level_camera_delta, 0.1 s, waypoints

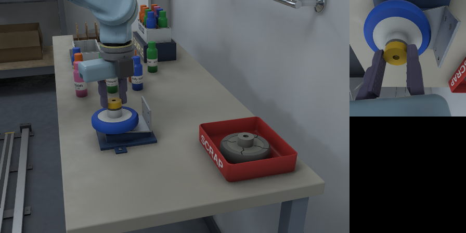R -116 342 801, 0 100 0, 87 0 49, 30. Camera 435, 0 43 90, 100 0 0

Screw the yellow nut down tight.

R503500494500529500470
